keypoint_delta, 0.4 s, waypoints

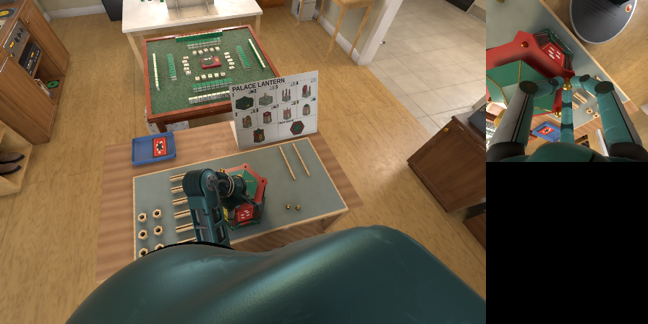R -36 689 272, 0 100 0, -87 0 -49, 12, tips 0 -14 152, 13 8 152, -12 7 152. Base. Head -37 57. Camera 893, 0 84 54, 100 0 0

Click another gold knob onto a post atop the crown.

R500512500490500493511500505t500514493i482489489m518490489 B500500500
